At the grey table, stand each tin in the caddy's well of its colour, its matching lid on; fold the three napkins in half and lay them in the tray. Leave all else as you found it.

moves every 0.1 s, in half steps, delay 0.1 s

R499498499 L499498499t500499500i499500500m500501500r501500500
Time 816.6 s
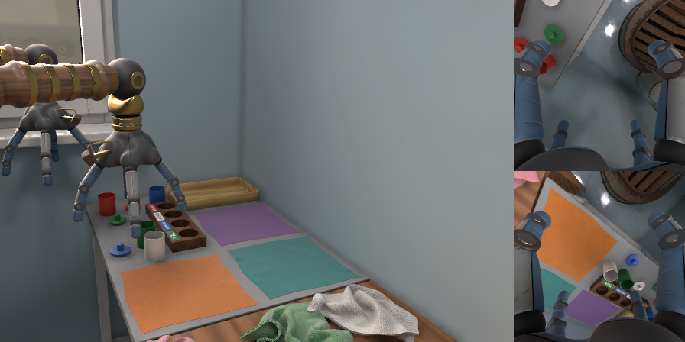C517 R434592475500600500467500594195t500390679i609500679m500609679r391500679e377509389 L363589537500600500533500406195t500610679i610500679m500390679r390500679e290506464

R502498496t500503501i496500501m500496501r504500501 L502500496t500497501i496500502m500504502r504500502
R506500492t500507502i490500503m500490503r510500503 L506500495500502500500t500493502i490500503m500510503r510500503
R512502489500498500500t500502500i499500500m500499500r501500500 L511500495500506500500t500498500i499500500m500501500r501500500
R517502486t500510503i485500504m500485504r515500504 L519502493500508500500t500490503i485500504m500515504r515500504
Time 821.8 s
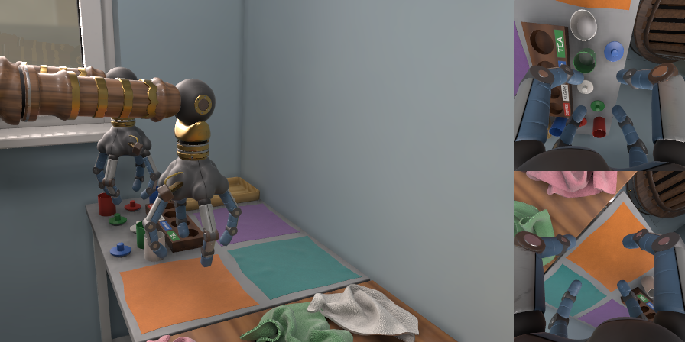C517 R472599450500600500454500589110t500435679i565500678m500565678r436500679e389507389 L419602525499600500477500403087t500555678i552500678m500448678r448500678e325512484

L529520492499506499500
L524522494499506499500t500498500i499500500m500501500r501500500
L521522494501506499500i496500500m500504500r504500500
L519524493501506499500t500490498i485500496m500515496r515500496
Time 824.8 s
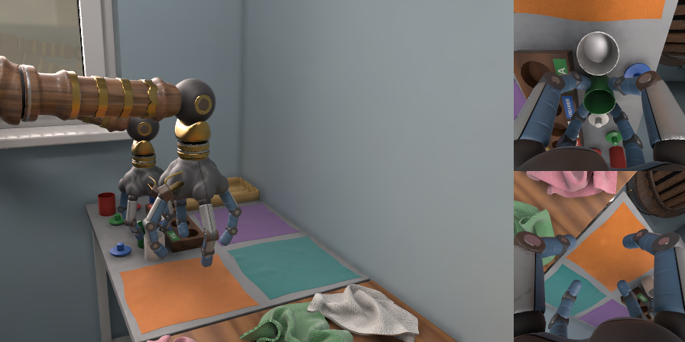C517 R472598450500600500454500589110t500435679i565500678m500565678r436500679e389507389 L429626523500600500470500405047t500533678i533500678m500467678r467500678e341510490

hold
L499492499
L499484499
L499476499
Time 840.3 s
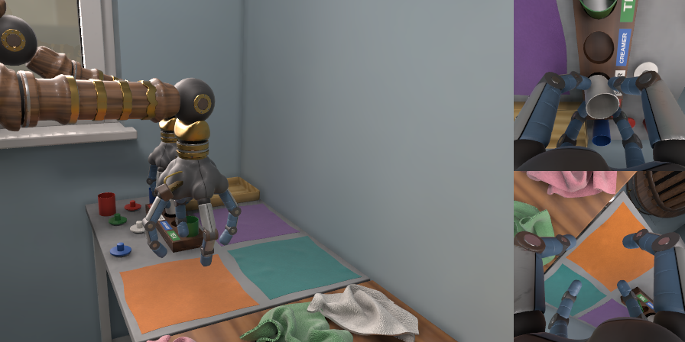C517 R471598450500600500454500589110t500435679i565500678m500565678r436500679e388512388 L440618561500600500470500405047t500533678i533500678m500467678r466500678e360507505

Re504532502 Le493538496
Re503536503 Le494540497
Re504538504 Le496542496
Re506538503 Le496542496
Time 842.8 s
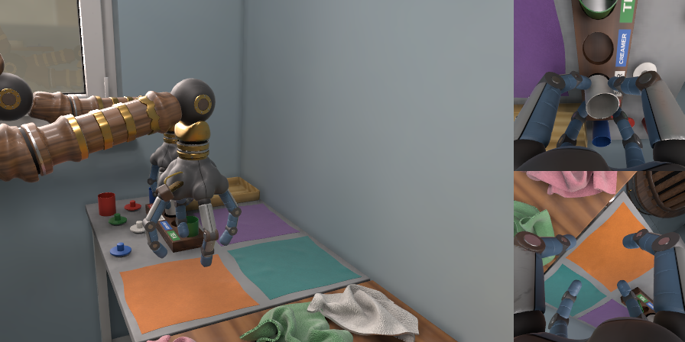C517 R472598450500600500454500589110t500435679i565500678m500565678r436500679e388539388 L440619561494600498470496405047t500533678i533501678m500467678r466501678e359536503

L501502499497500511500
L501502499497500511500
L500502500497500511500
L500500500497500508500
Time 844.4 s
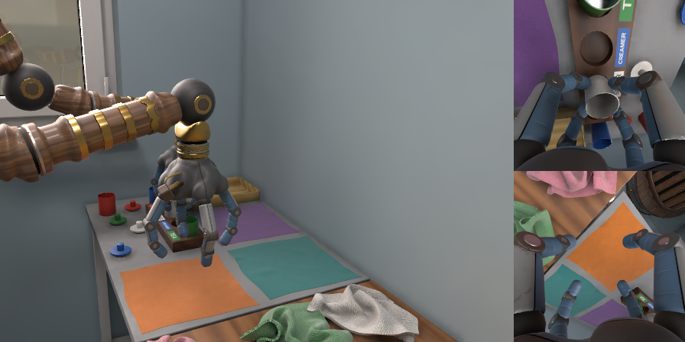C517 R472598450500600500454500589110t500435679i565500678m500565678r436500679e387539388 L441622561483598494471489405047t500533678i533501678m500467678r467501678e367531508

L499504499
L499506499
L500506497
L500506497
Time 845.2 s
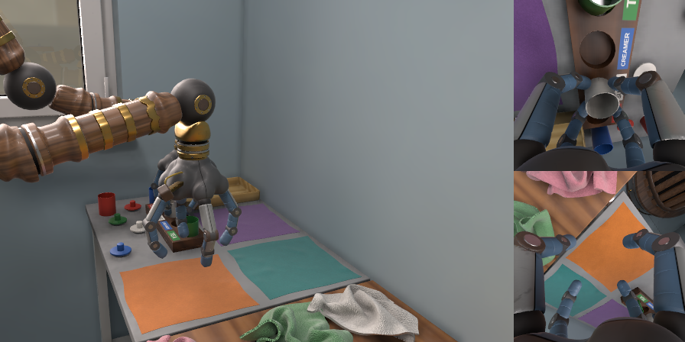C517 R472598450500600500454500589110t500435679i565500678m500565678r436500679e387539388 L441625561483598494471489405047t500533678i533501678m500467678r467501678e368531509

hold
hold
L499500496i494502498r511502495
Lt500493498i495502499m499506498r509502497
Lt500498499i498500499m500502499r503501499
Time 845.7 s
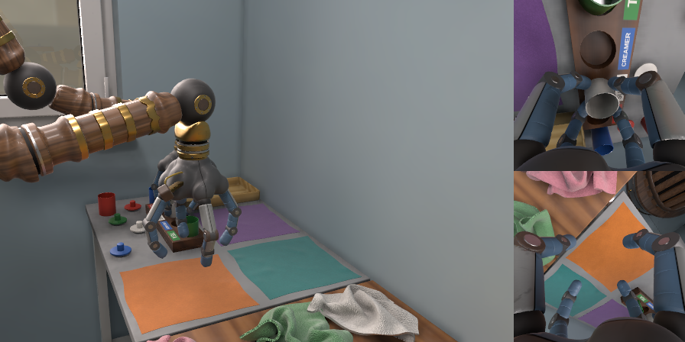C517 R472598450500600500454500589110t500435679i565500678m500565678r436500679e387539388 L441626561483598494471489405047t500533678i533501678m500467678r467501678e368531509

Lt500501500i501500500m500499500r499500500
Li502500500m500499500
L499498499i501500500m500501500r501500499
L499496499i501500500m500499500r501500499
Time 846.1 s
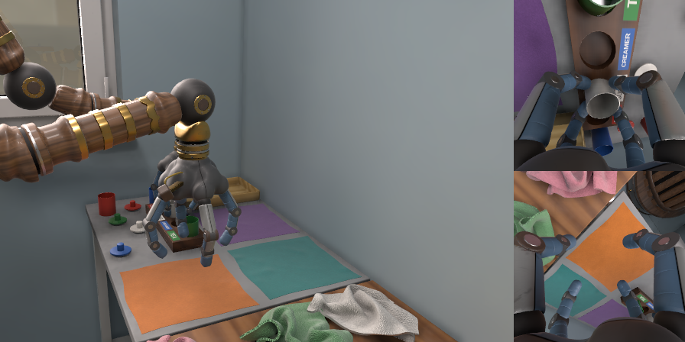C517 R472598450500600500454500589110t500435679i565500678m500565678r436500679e388539388 L441626561483598494471489405050t500535679i534501678m500466678r465501679e368531509

L499494499t500503500i505500501m500496500r497500500
Lt500508500i510500501m500490500r491500500
Lt500508500i508499501r492499500
Li508499501r495499500
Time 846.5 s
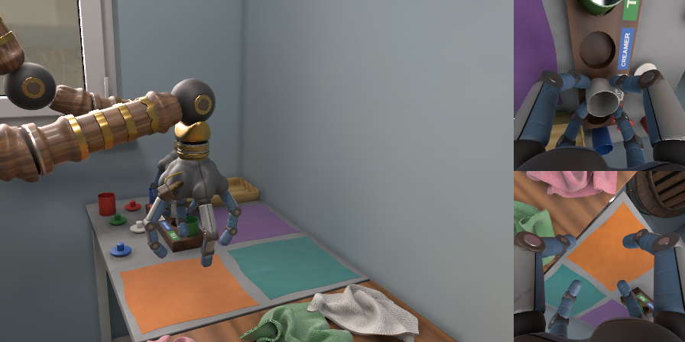C517 R472598450500600500454500589110t500435679i565500678m500565678r436500679e388539388 L441625561483598494471489405060t500541679i538501678m500461678r460501678e368531509

Lt500501500i507499501
L500498497i507499501m500497501
L500492497i507498502
L499482499m500499500
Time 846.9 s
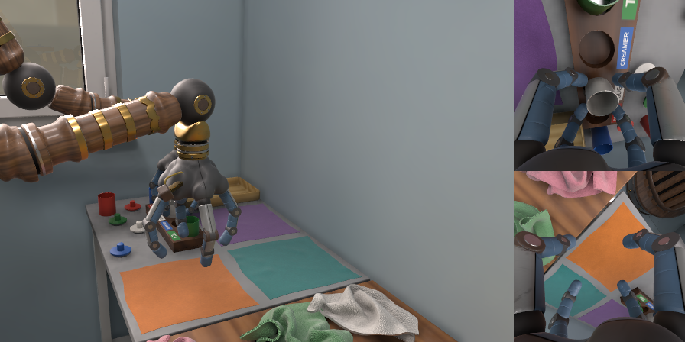C517 R472598450500600500454500589110t500435679i565500678m500565678r436500679e388539388 L441625561483598494471489405068t500543679i543500678m500456679r457500678e368531508

R499498499 L499470499i500500501m500501500
L497464497i497501500
L496464498501500499500
L496468501502500496500
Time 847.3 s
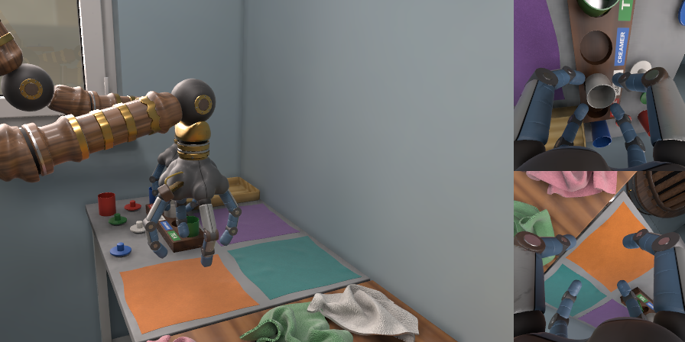C517 R472598450500600500454500589110t500435679i565500678m500565678r436500679e388539388 L441619561483598494471489405067t500543679i546500679m500456679r457500678e367532508

L490472510502500493500
L485474519503500489500
L481482523505500487500
L479490525506500492500
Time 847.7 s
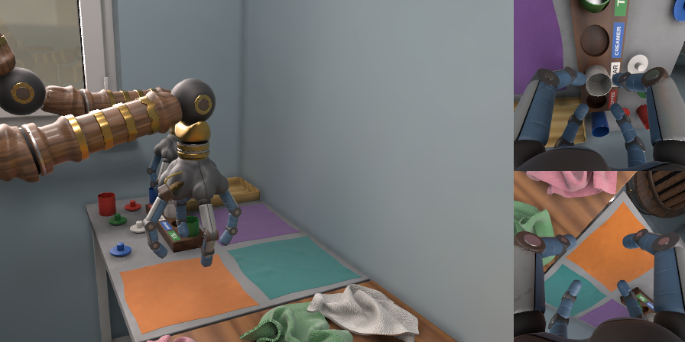C517 R472598450500600500454500589110t500435679i565500678m500565678r436500679e388539388 L439613564490599496470494405067t500543679i544500679m500456679r457500678e360535505

L479496528507500496500
L481496529510500499500
L481498529511500503500
L479498531511500503500
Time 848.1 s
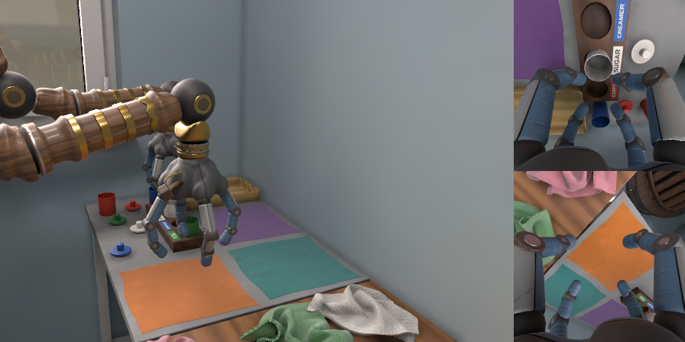C517 R472598450500600500454500589110t500435679i565500678m500565678r436500679e388539388 L435612571493600502470500405067t500543679i544500679m500456679r457500678e357536505

L478498532511500503500
L475498532513500502500
L476498533513500502500
L478498532510500502500
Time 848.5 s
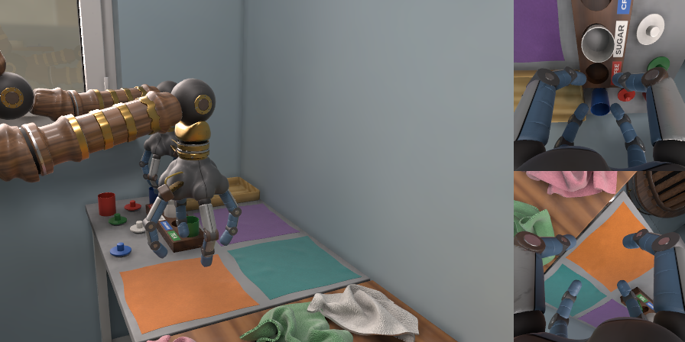C517 R472598450500600500454500589110t500435679i565500678m500565678r436500679e388539388 L430612579491599511470508405067t500543679i544500679m500456679r457500678e355537505

L481496532510500502500
L481498532513500502500
L481502529
L479506528
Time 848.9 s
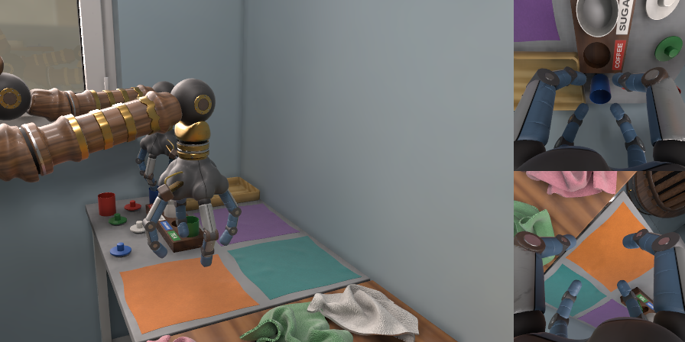C517 R472598450500600500454500589110t500435679i565500678m500565678r436500679e388539388 L425612587490598518470514406067t500543679i544500679m500456679r457500678e353537506

L481512529
L481522526
L488526517
L493528507
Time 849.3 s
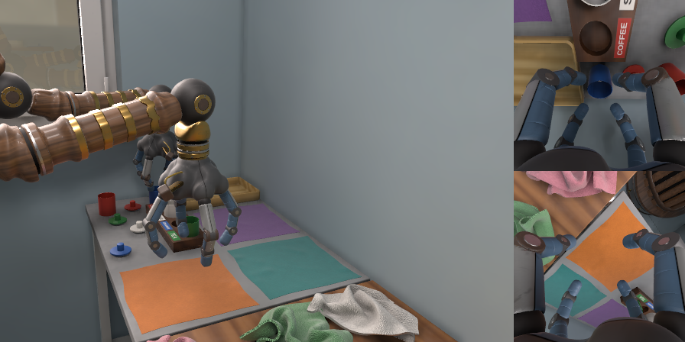C517 R472598450500600500454500589110t500435679i565500678m500565678r436500679e388539388 L421617594490598518470514406067t500543679i544500679m500456679r457500678e354536508

L497530503
L497530500
L497522497
L497514497
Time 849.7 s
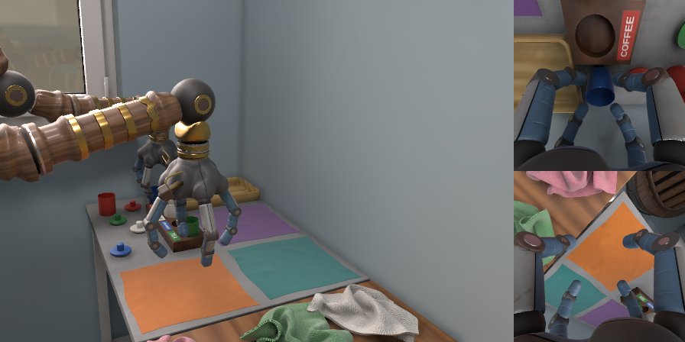C517 R472598450500600500454500589110t500435679i565500678m500565678r436500679e388539388 L421624595490598518470514406067t500543679i544500679m500456679r457500678e355536509

L499506499
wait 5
L500496497
hold
hold
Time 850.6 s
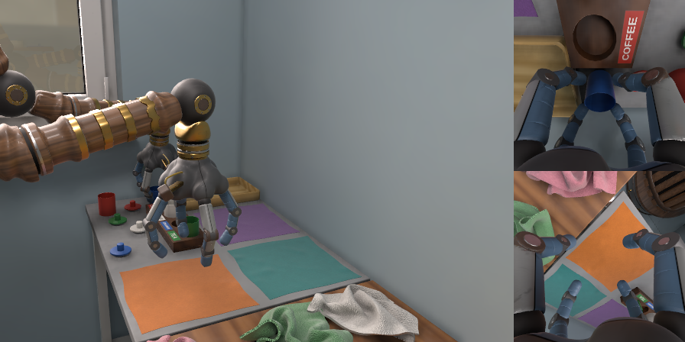C517 R472598450500600500454500589110t500435679i565500678m500565678r436500679e388539388 L421625595490598519470515406067t500543679i544500679m500456679r457500678e355536509

hold
Lt500495500i493500499m500506500r505500500
Lt500489500i488500499m500511500r510500500
Lt500489500i487500500m500512500r511500500
Lt500489500i489500500m500512500r512500500
Lt500498499i497500499m500504498r503500499
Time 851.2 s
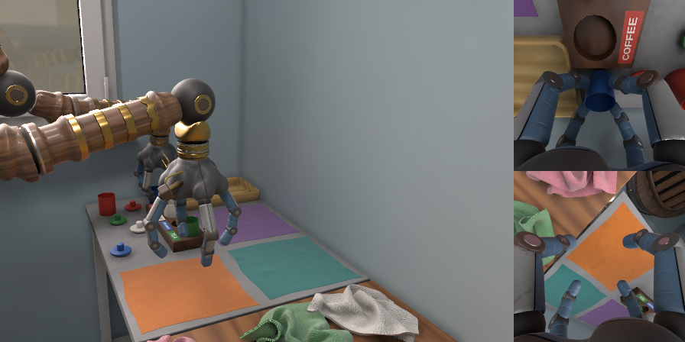C517 R472598450500600500454500589110t500435679i565500678m500565678r436500679e388539388 L421625595490598519470515406049t500534679i534500679m500465680r465500679e355536509

Lt500496497i494500496m500508495r507500496
Lt500493495i490500493m500512493r511500493
Li490500495m500511495r510500495
hold
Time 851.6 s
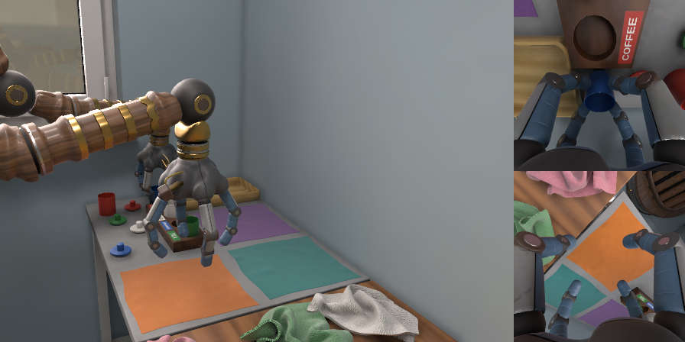C517 R472598450500600500454500589110t500435679i565500678m500565678r436500679e388539388 L421625595490598519470515406047t500533678i533501678m500467678r466500678e355536509

L499496496i491499496
hold
hold
hold
L499488499
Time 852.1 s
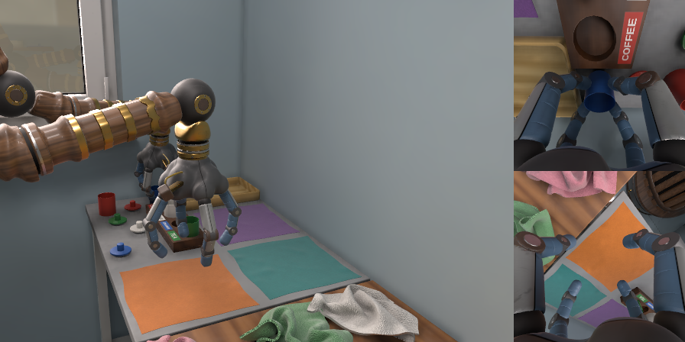C517 R472598450500600500454500589110t500435679i565500678m500565678r436500679e388539388 L421625595490598519470515406047t500533678i533501678m500467678r466500678e355536509

L499476499
L499464496
L500456492
L505454487
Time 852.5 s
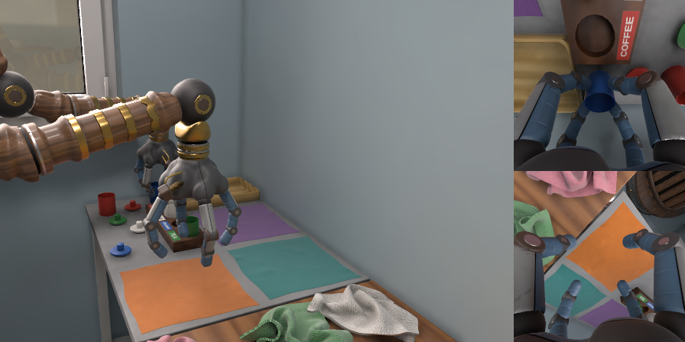C517 R472598450500600500454500589110t500435679i565500678m500565678r436500679e388539388 L421621595490598519469515406047t500533678i533501678m500467678r466500678e354536509

L509456480
L516458471
L522462462
L521470458
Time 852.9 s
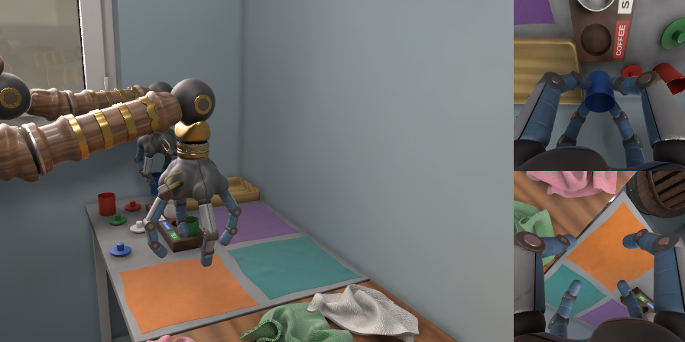C517 R472598450500600500454500589110t500435679i565500678m500565678r436500679e388539388 L424610589490598519469515406047t500533678i533501678m500467678r466500678e353537506

L521478455499500499500
L523482457
L523484457
L523486454499500501500
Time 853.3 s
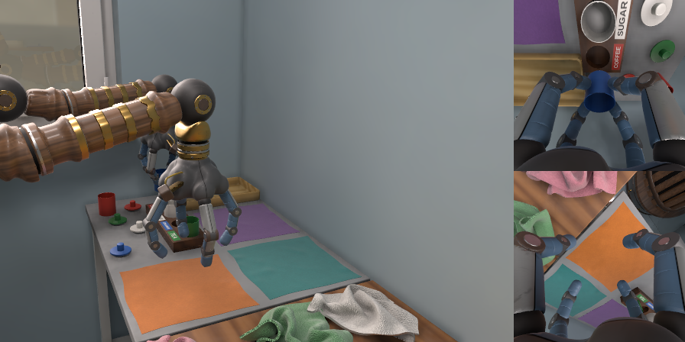C517 R472598450500600500454500589110t500435679i565500678m500565678r436500679e388539388 L429606580491598518470515406047t500533678i533501678m500467678r466500678e353538503

L524486453497500500500
L526488451
L524492453
L526494451497500500500
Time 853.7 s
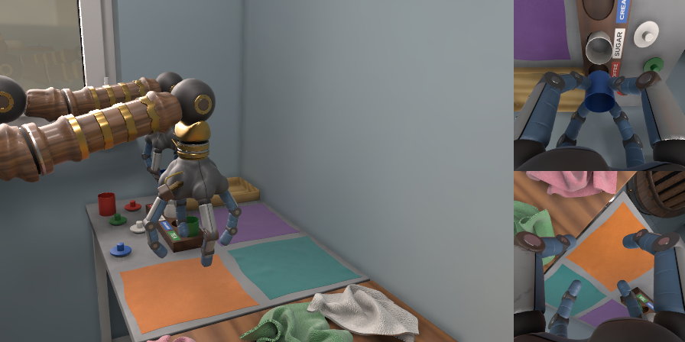C517 R472598450500600500454500589110t500435679i565500678m500565678r436500679e388539388 L435604570491598517469514406047t500533678i533501678m500467678r466500678e354538500

L526494451
L526496451
L524498450
L524498447
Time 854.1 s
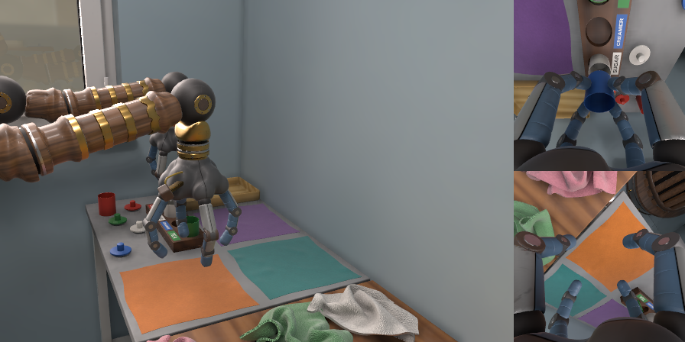C517 R472598450500600500454500589110t500435679i565500678m500565678r436500679e388539388 L441603559491598516470513406047t500533678i533501678m500467678r466500678e355538498

L526500448
L524504453
L520508460
L515520466
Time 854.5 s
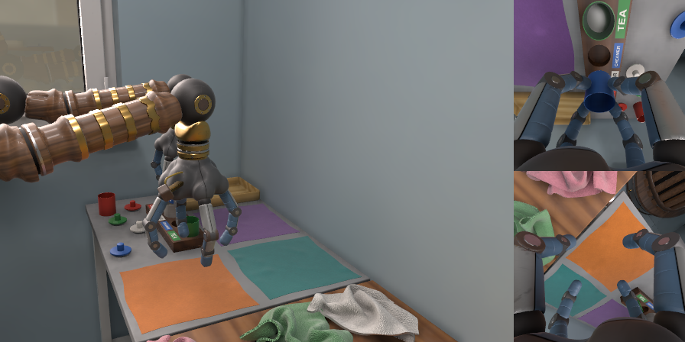C517 R472598450500600500454500589110t500435679i565500678m500565678r436500679e388539388 L446604550491598516470513406047t500533678i533501678m500467678r466500678e357538496

L511532476
L505540485
L502540493
L500530497m499510496r509501496
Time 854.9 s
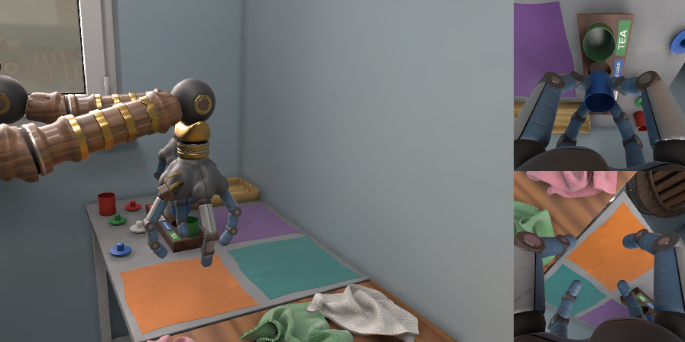C517 R472598450500600500454500589110t500435679i565500678m500565678r436500679e388539388 L449612544490598516470513406047t500533678i533501678m500467678r466500678e358537496

L499518499
L496508498
hold
L499498499
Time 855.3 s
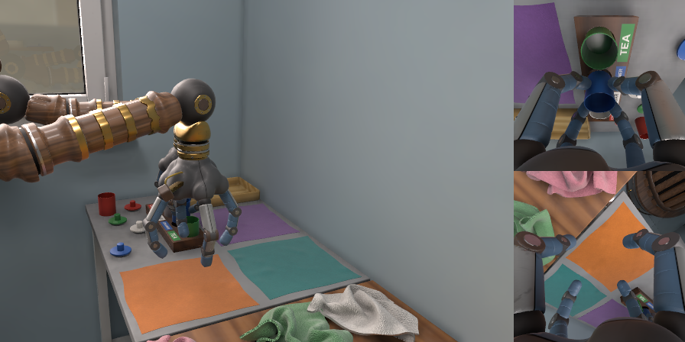C517 R472598450500600500454500589110t500435679i565500678m500565678r436500679e388539388 L449616544491598516470513406047t500533678i533500678m500467678r466501678e358537495

hold
hold
L499500499
L499504499
L500506500
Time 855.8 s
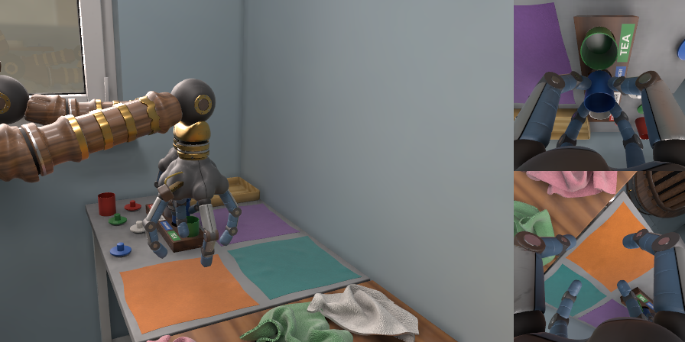C517 R472598450500600500454500589110t500435679i565500678m500565678r436500679e388539388 L449616544491598516469513406047t500533678i533500678m500467678r466501678e358537496

L500504500
L499502499
L497502497
hold
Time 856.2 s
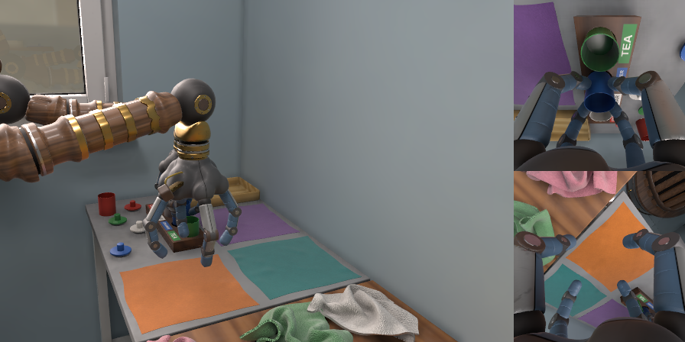C517 R472598450500600500454500589110t500435679i565500678m500565678r436500679e388539388 L449618544491598516470513406047t500533678i533500678m500467678r466501678e358537496

L499500499
L499502499
L499502499
L499502499
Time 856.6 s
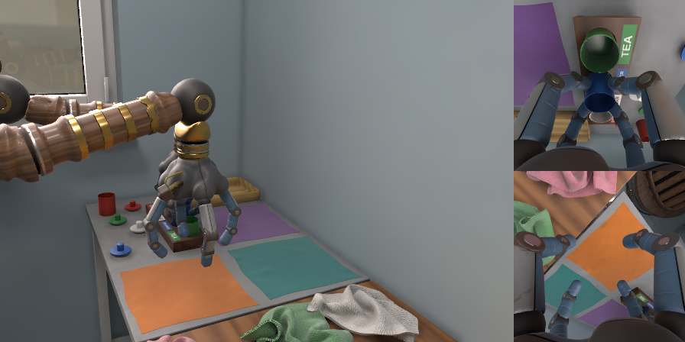C517 R472598450500600500454500589110t500435679i565500678m500565678r436500679e388539388 L449619544491598516469513406047t500533678i533500678m500467678r466501678e358537496

L499502499i491501497r509500497
hold
hold
hold
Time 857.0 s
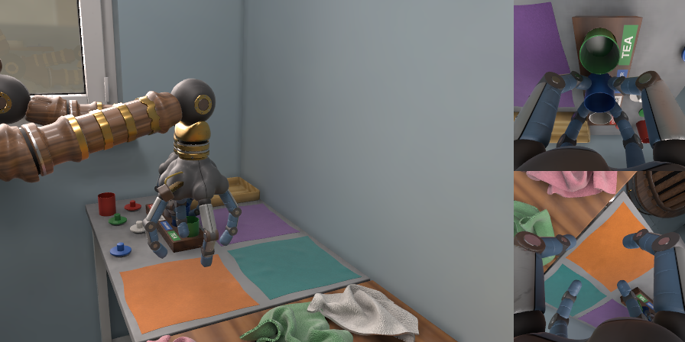C517 R472598450500600500454500589110t500435679i565500678m500565678r436500679e388539388 L449619544491598516470513406047t500533678i533501678m500467678r466501678e359537496

L499502499
L499508499
L499510499
L499512499
L499510499
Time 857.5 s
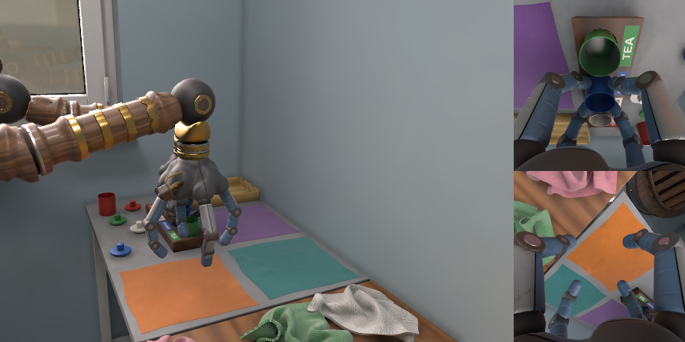C517 R472598450500600500454500589110t500435679i565500678m500565678r436500679e388539388 L449622544491598516470513406047t500533678i533501678m500467678r466501678e359537496

L499508499
L499506499
L499504499
hold
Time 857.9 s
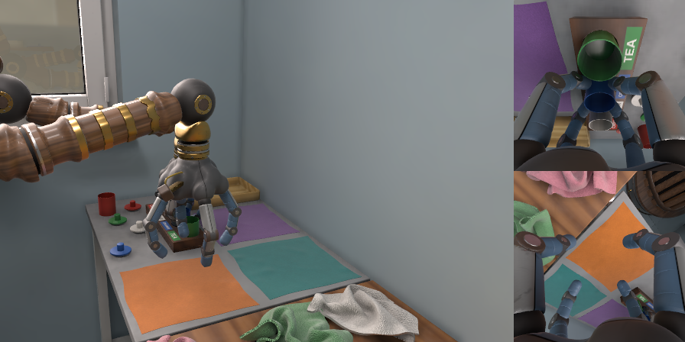C517 R472598450500600500454500589110t500435679i565500678m500565678r436500679e388539388 L449624544491598516470513406047t500533678i533501678m500467678r466501678e359537496

hold
Lt500496498i495500498m500505498r505500498
Lt500501500i499500500m500501500r501500500
Li501500500m500499500r499500500
Lt500501500i502500500m500498500r498500500
Lt500502500i502500500m500498500r498500500
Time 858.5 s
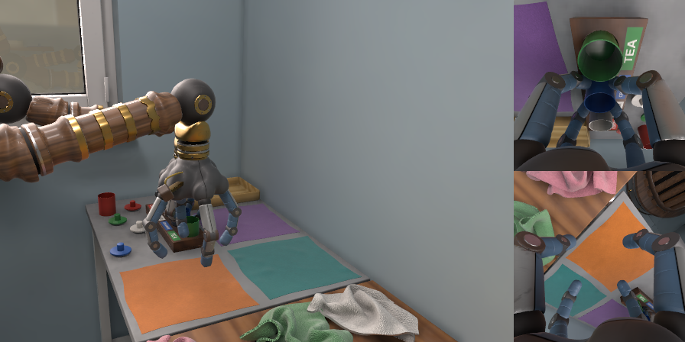C517 R472598450500600500454500589110t500435679i565500678m500565678r436500679e388539388 L449624544491598516470513406050t500535678i534501678m500465679r464501678e359537496

Lt500503500i503500500m500497500r497500500
Lt500507500i507500500m500493500r494500500
Li507499500r495499500
Lr496499500
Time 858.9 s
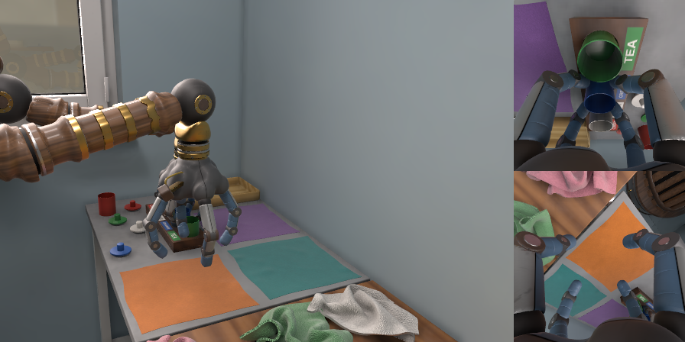C517 R472598450500600500454500589110t500435679i565500678m500565678r436500679e388539388 L449624544491598516470513406060t500540678i539501678m500461678r460501678e359537496

hold
Li502500500m500499500
hold
hold
L499488499
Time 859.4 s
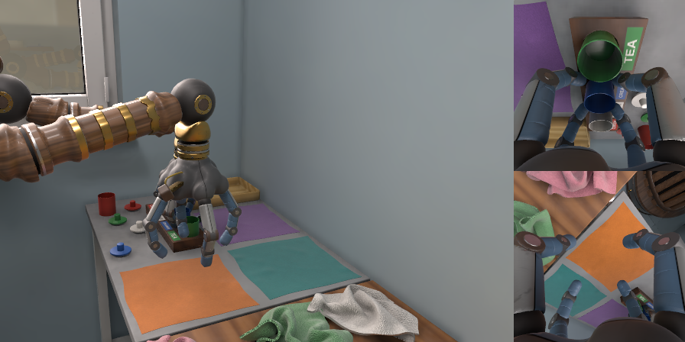C517 R472598450500600500454500589110t500435679i565500678m500565678r436500679e388539388 L449624544491598516470513406065t500542678i543500678m500457679r457500678e359537496

L499476499
L499464499
L496458498
L486458502
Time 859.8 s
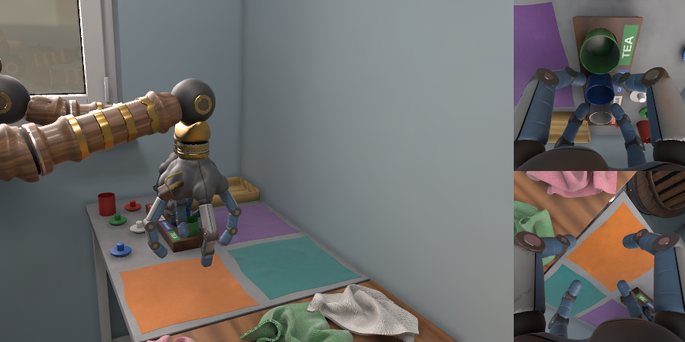C517 R472598450500600500454500589110t500435679i565500678m500565678r436500679e388539388 L449617544491598516469513406065t500542678i543500678m500457679r457500678e358537495

L474462505
L462470509
L453480514
L450492517
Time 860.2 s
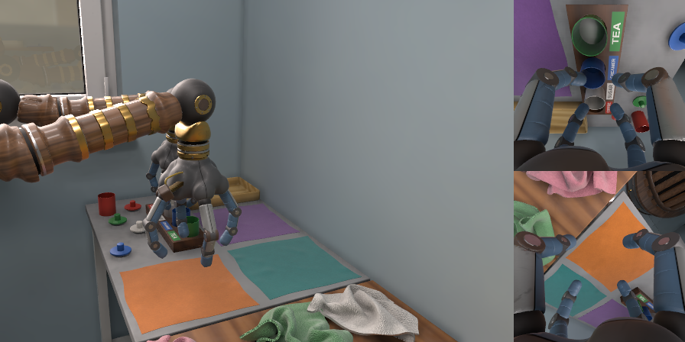C517 R472598450500600500454500589110t500435679i565500678m500565678r436500679e388539388 L442610547491598516469513406065t500542678i543500678m500457679r457500678e351540494

L453498517501500501500
L451498516
L450498517503500503500t500501500m500499500r499500500
L451500518
